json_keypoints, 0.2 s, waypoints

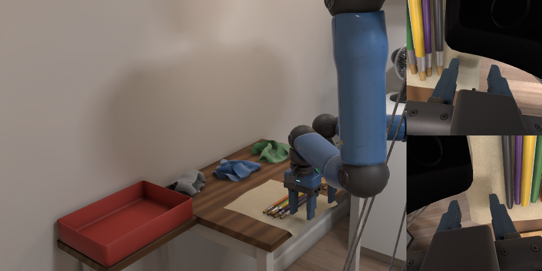R 293 -46 34, 0 0 -100, 100 2 0, 45. L 288 77 33, -1 0 -100, -100 -2 1, 45. Base. Camera -382 1121 702, 67 -66 -33, -71 -70 -5
{"right": {"points": [293.9, -46.3, 153.6, 261.2, -47.0, 33.7, 325.7, -45.9, 33.5]}, "left": {"points": [289.2, 76.5, 152.7, 255.3, 76.1, 33.0, 320.5, 77.2, 32.3]}, "base": [0.0, 0.0, 0.000]}

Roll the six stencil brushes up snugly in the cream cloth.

{"right": {"points": [289.7, -46.0, 155.0, 257.5, -46.8, 35.0, 322.0, -45.7, 35.0]}, "left": {"points": [284.6, 76.4, 154.1, 251.4, 76.2, 34.2, 316.7, 77.3, 33.9]}, "base": [-30.8, 0.0, 0.000]}
